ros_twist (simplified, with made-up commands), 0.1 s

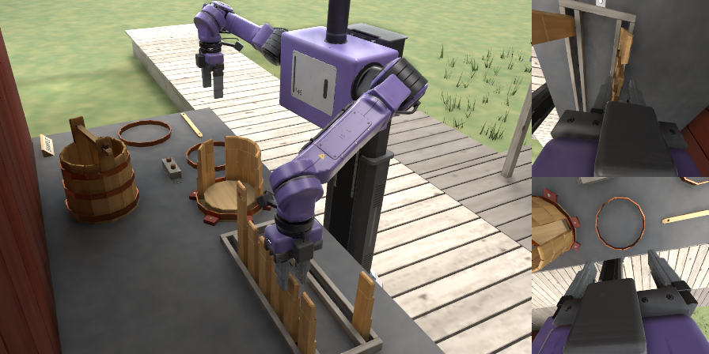R 330 -249 1053, 0 0 -100, -16 -99 0, 94. L 582 502 968, -1 0 -100, 99 -16 -1, 30. Base. Camera 1002 1007 1595, -49 -70 -52, -82 57 1

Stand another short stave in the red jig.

right_twist: {linear: {x: 0.000, y: 0.000, z: 0.000}, angular: {x: 0.00, y: 0.00, z: 0.00}}
right_gripper: {position: 0.094}
left_twist: {linear: {x: -0.001, y: -0.003, z: -0.012}, angular: {x: 0.00, y: 0.00, z: 0.00}}
left_gripper: {position: 0.030}
cmd_vel: {linear: {x: 0.000, y: 0.000}, angular: {z: 0.00}}
